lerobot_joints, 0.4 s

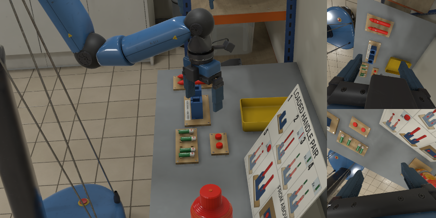R joints 29 17 97 0 -113 123, 476 -430 285, 1 0 -100, 47 -88 1, 94. L joints -14 32 82 3 -111 96, 603 80 332, 4 -6 -100, 99 -14 5, 94. Torso joints 845. Base. Camera 148 -1639 1075, 15 83 -54, 97 -22 -8
{"right_j1.pos": 28.8, "right_j2.pos": 17.2, "right_j3.pos": 96.7, "right_j4.pos": 0.3, "right_j5.pos": -113.4, "right_j6.pos": 123.2, "right_grip.pos": 100, "left_j1.pos": -13.5, "left_j2.pos": 31.7, "left_j3.pos": 82.3, "left_j4.pos": 3.0, "left_j5.pos": -110.7, "left_j6.pos": 96.3, "left_grip.pos": 100, "t1.pos": 845.0, "forward.pos": 0.0, "left.pos": 0.0, "turn_left.pos": 0.0}

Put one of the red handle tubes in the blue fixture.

{"right_j1.pos": 28.9, "right_j2.pos": 17.1, "right_j3.pos": 96.9, "right_j4.pos": 0.3, "right_j5.pos": -113.4, "right_j6.pos": 123.1, "right_grip.pos": 100, "left_j1.pos": -13.6, "left_j2.pos": 31.6, "left_j3.pos": 82.6, "left_j4.pos": 2.9, "left_j5.pos": -110.9, "left_j6.pos": 96.3, "left_grip.pos": 100, "t1.pos": 845.0, "forward.pos": 35.1, "left.pos": 30.1, "turn_left.pos": -11.1}
